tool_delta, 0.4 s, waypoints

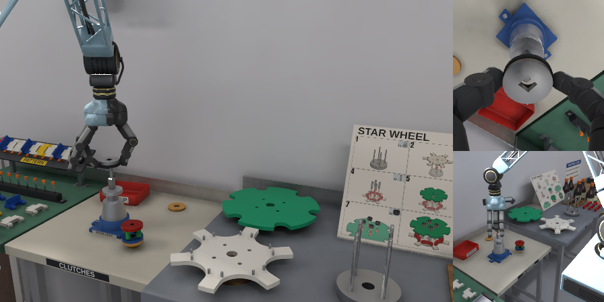R -327 381 1145, -1 100 0, -95 -1 -31, 52, tips 0 -39 176, 30 99 174, 0 36 178, -30 103 173. Base. Camera 595, 0 29 96, 100 -1 0

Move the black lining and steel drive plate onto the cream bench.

R522546469500500500485t500512497i500495502m500482496r500493502 B500500500
